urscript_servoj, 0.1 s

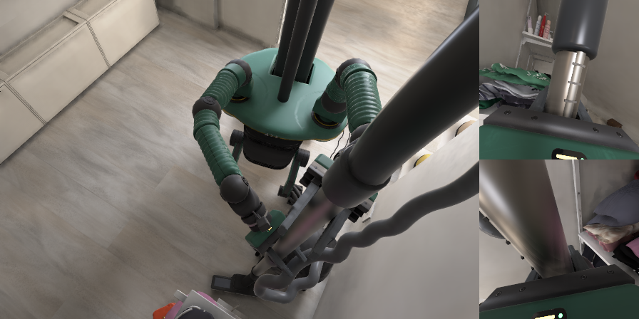R joints 10 69 87 49 136 -45 -29, 711 167 724, 40 78 -47, 88 -47 -3, 43. L joints -12 24 -21 52 -84 -27 -80, 747 103 1103, 91 -37 20, -38 -92 1, 43. Torso joints 171. Base. Camera 865 30 1514, -45 -11 -88, -30 95 4
servoj([0.1663, 1.2045, 1.5176, 0.8627, 2.3679, -0.7767, -0.5080]) # right
rq_move(154) # right
servoj([-0.2045, 0.4163, -0.3693, 0.9162, -1.4710, -0.4767, -1.4004]) # left
rq_move(156) # left
set_torso([0.171])
set_base([0.000, 0.000, 0.0000])

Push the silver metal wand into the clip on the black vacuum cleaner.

servoj([0.1201, 1.2005, 1.5261, 0.7909, 2.3908, -0.8494, -0.5091]) # right
rq_move(177) # right
servoj([-0.2129, 0.4459, -0.3817, 0.8773, -1.5062, -0.4585, -1.3697]) # left
rq_move(179) # left
set_base([0.000, 0.000, 0.0001])
